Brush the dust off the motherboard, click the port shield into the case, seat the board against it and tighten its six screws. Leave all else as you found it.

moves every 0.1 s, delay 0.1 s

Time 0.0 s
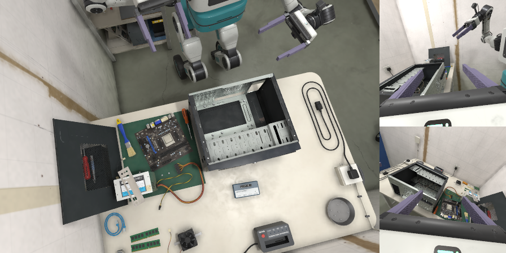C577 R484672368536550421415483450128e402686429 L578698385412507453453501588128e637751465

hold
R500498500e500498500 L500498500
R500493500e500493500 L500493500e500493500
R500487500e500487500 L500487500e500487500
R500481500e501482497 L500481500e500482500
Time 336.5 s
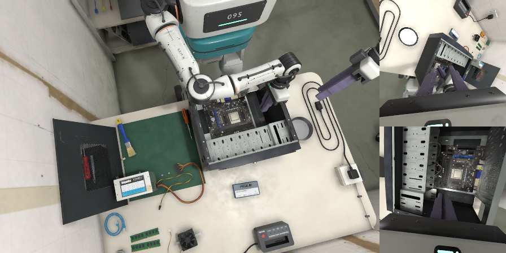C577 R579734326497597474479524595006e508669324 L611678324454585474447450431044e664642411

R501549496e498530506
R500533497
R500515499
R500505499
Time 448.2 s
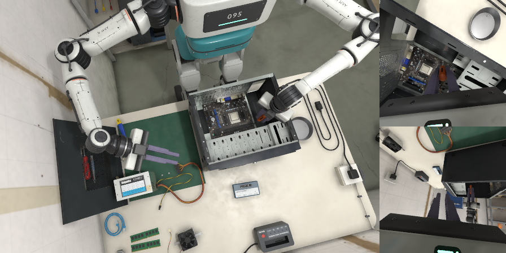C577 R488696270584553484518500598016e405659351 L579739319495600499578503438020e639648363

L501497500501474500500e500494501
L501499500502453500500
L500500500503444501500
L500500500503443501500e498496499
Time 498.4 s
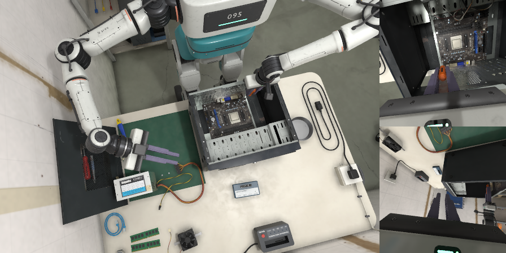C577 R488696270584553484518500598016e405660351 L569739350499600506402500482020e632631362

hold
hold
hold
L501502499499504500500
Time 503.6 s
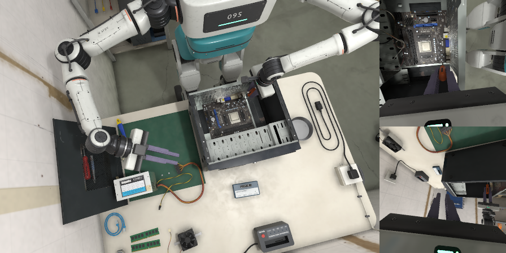C577 R488696270584553484518500598016e405660351 L570740349498600506472494596020e634635362

L500501500499552503500e499503499
L500501500500553503500
L500501500499553503500
L501501500499549503500e502503501
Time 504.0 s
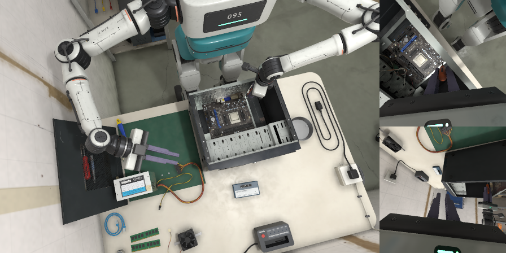C577 R488696270584553484518500598016e405660351 L570740349499600506549495587020e635637362

L501501500500531502500
hold
L500501500
hold
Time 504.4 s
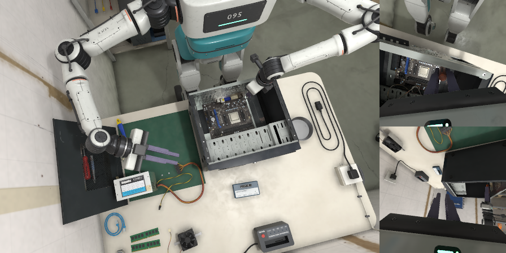C577 R488696270584553484518500598016e405660351 L570740349498600506578498563020e635637362

L500501500500503500500
L500501500500517501500
L500501500499530502500
L500501500500523501500
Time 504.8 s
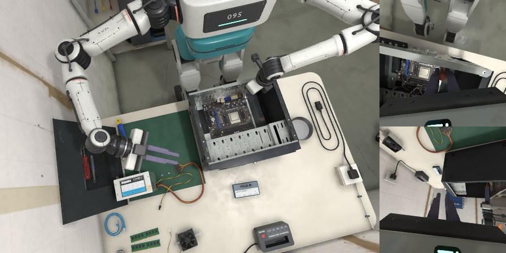C577 R488696270584553484518500598016e405660351 L570740349498600506587498548020e636638362

hold
L500501500500501500500
hold
L501501500500503500500
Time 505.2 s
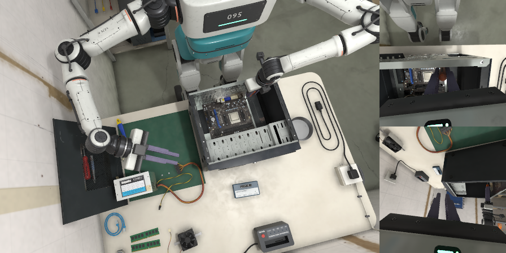C577 R488696270584553484518500598016e405660351 L570740349499600506593499536020e635638362

L500501500500517501500e498498499
L500501500499530502500
L500501500499523501500
hold
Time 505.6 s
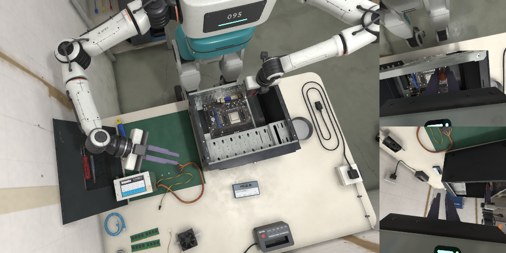C577 R488696270584553484518500598016e405660351 L570740349498600506600501506020e635638362

hold
hold
hold
L501501500500517501500
L501501500499532502500
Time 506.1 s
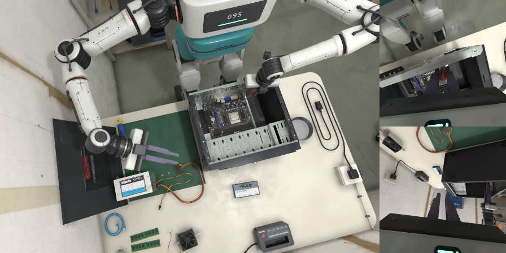C577 R488696270584553484518500598016e405660351 L570740349499600506600501502020e636638362

L500501500499523501500
L500501500500508500500
hold
hold
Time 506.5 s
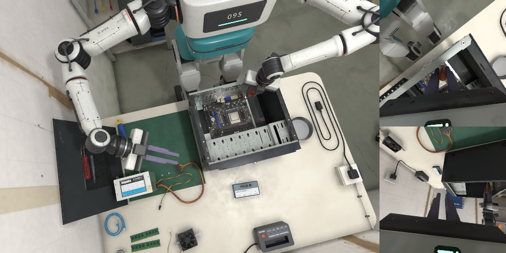C577 R488696270584553484518500598016e405660351 L570740349498600506597503474020e636639362

L500501500500517501500
L500501500499532502500e499500500
L500501500499524501500
hold
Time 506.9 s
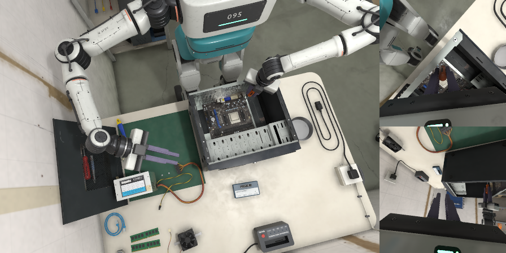C577 R488696270584553485518500598016e405660351 L570740349498600506585504448020e636639362

L501501500500501500500
hold
hold
L500501500500517501500
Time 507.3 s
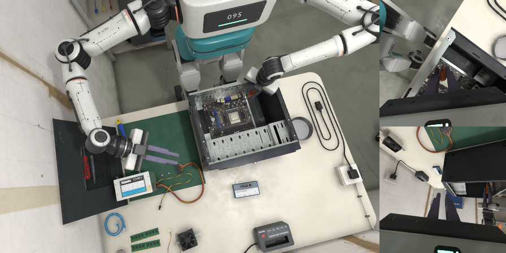C577 R488696270584553484518500598016e405660351 L570740349498600506584505446020e636639363

L500501500500532502500
L500501500499524501500
hold
hold
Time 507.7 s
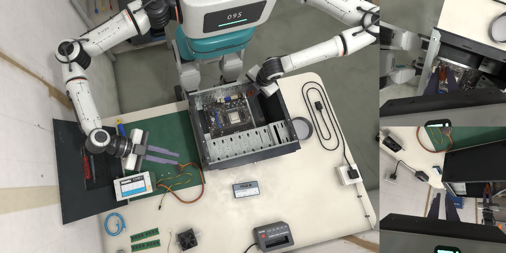C577 R488696270584553484518500598016e405660351 L570740349498600506563505423020e636640362

hold
L500501499501491499500
L500500499501482499500e498497499
L501499500500485499500
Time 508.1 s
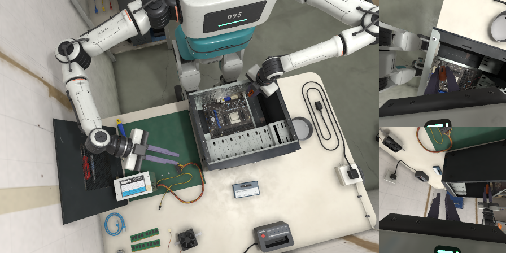C577 R488696270584553484518500598016e405660351 L570740349499600506570506429020e636639362

L500497500500492499500
L500496500500494500500
L500496500500495500500
hold
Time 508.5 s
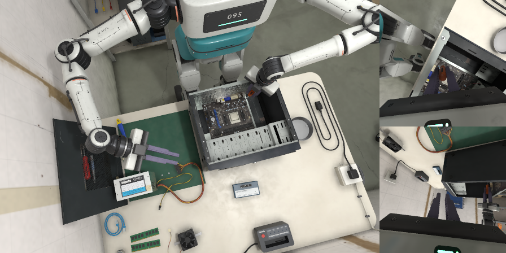C577 R488696270584553484518500598016e405660351 L570739349498600506579505439020e636638363

hold
hold
L500500500500476498500
L500500500501453497500e497497499
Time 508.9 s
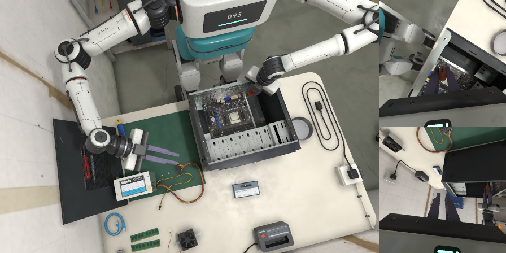C577 R488696270584553484518500598016e405660351 L570738349499600506588504452020e636638363

L500500500501445497500
L500500499501444497500
L501500500501444497500e497496500
L500500500501444496500
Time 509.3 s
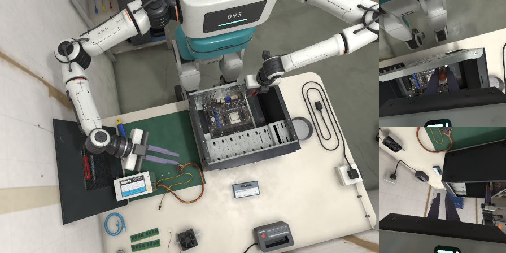C577 R488696270584553484518500598016e405660351 L570738349498600506594499534020e635636363

L500500501501445496500
L500500500501445497500e498496500
L500500500500444497500
L500500500500444497500
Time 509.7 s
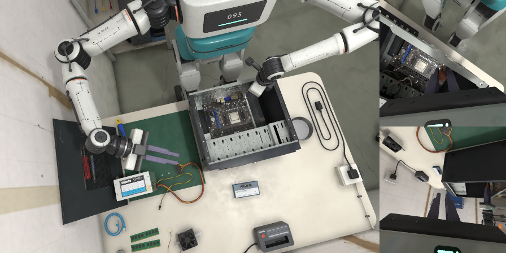C577 R488696270584553484518500598016e405659351 L570738349499600506537495593020e634635362

L500500500501444497500e499495501
L500500500501444497500
L500499500501444496500
L500499500501445496500e495493499
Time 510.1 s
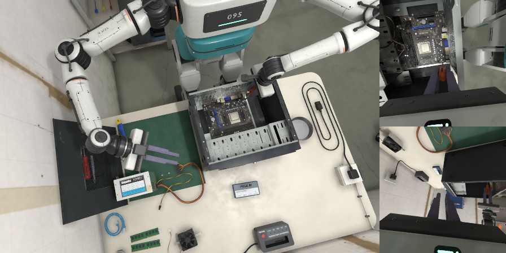C577 R488696270584553485518500598016e405660351 L570738349499600506454494589020e633633362

L500500500501445497500
L500500500501444497500
L500500500501444497500e495492500
L500500500500444496500
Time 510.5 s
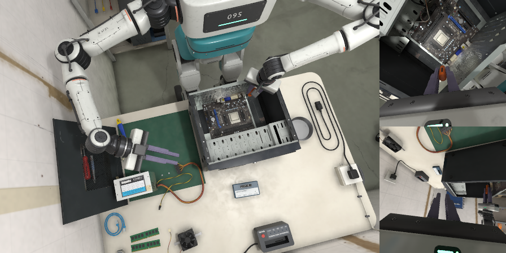C577 R488696270583553484518500598016e405659351 L570739349498600507403496524020e632630362

L500500500501444496500
L500500500501444497500
L500500500501444497500e494492500
L500501501501448496500
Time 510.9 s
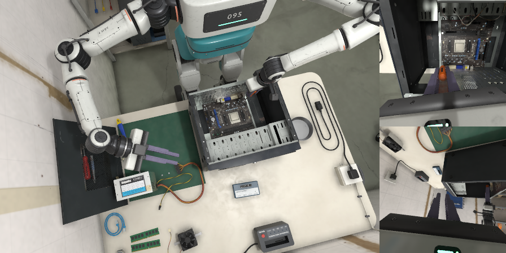C577 R488696270583553484518500598016e405659351 L570739349498600506418502443020e629627362

L500501500501468498500
L500500499500489499500
hold
hold
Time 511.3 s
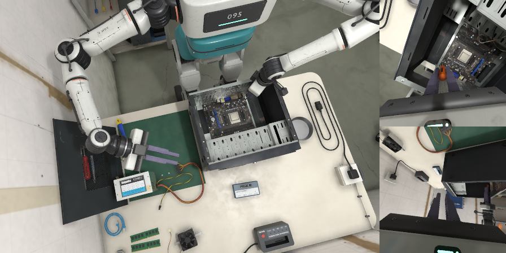C577 R488696270583553484518500598016e405659351 L570739349498600506438504422020e628626362

L500502501
L500503500
L500502497
L501502496500501500500
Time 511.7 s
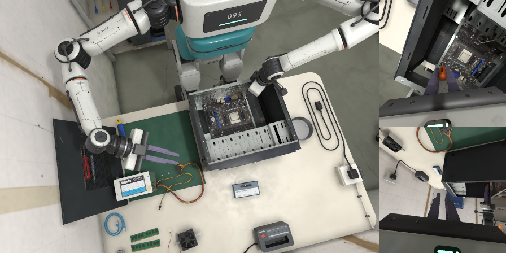C577 R488696270584553484518500598016e405659351 L570739349499600507438504422020e628626361

L501502501
L500502506e504504501
L498502502e505509499
L498502496e505510498
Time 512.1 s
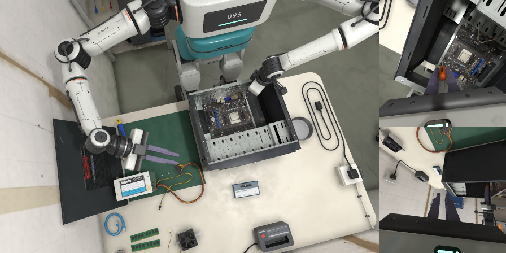C577 R488696270584553484518500598016e405660351 L570739350499600505437503422020e629628361

L501501498501501501500
L504500504
L502500503
L499500500
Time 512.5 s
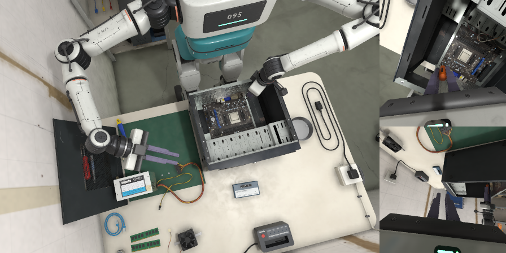C577 R488696270584553484518500598016e405660351 L570740350497600505436502423020e631629363

hold
L499500499
hold
hold
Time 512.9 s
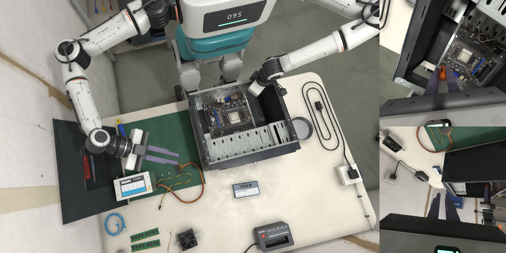C577 R488696270584553484518500598016e405660351 L570740349498600506436504423020e630629362

L500501500499518501500
L500501500499532502500
L500501500499523502500
L500501500500508501500
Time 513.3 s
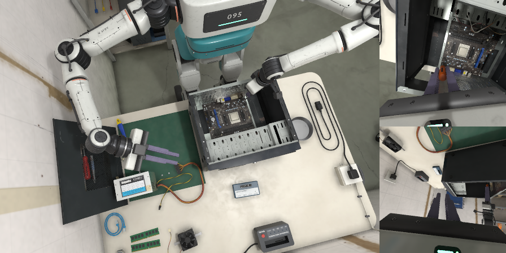C577 R488696270584553484518500598016e405660351 L570740349498600506416502445020e631631362

L500501500500502500500
hold
L500501500500503500500
L500501500500518501500
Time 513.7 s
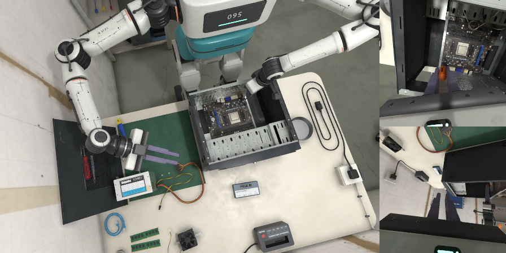C577 R488696270584553484518500598016e405660351 L570740349498600506415502448020e631631362

L500501500499530502500
L500501500499523502500
hold
hold
